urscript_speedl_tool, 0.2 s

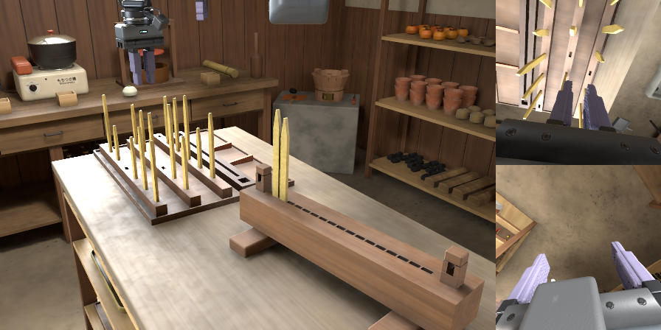R -194 183 2066, 0 100 0, 9 0 100, 94. L -243 232 1073, 0 100 0, -83 0 -56, 20. Base. Camera 1376, 0 39 92, 100 1 0

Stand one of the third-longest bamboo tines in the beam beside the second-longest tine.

speedl(in_tool([0.000, 0.000, 0.000, 0.00, 0.00, 0.00]), a=5) # right
rq_move(0) # right
speedl(in_tool([-0.218, 0.053, 0.019, 0.00, 0.01, 0.06]), a=5) # left
rq_move(201) # left
set_base([0.000, 0.000, 0.00])
